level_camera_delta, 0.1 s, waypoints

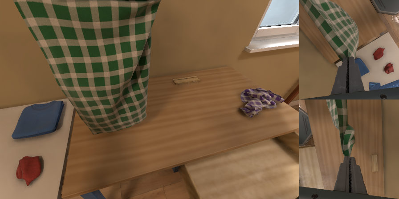R 77 -4 377, -7 97 25, 1 -25 97, 2. L -218 -5 295, -7 97 24, -23 22 -95, 2. Base. Head -14 41. Camera 1385, 0 66 75, 100 0 0

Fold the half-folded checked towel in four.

R500501500500500500498 L500500499499501501498 B500500500 E495502
